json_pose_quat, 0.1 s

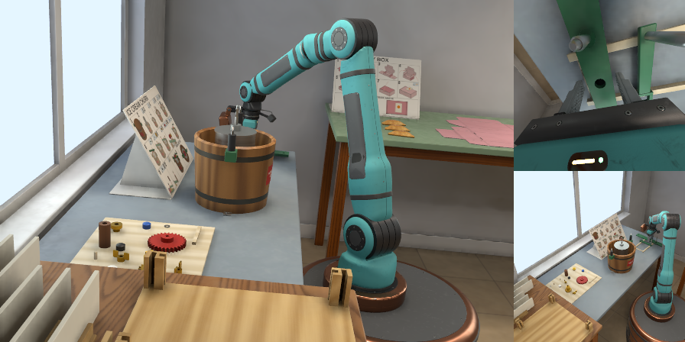R 550 -464 26, 0 0 -100, -8 100 0, 58. Base. Camera 168 1664 645, 15 -94 -31, -98 -18 8
{"arm": {"position": [0.550, -0.464, 0.026], "rotation": [0.002, -0.042, 0.999, -0.001], "gripper": 0.058}, "base": [0.000, 0.000, 0.000]}

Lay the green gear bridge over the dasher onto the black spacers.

{"arm": {"gripper": 0.018}}
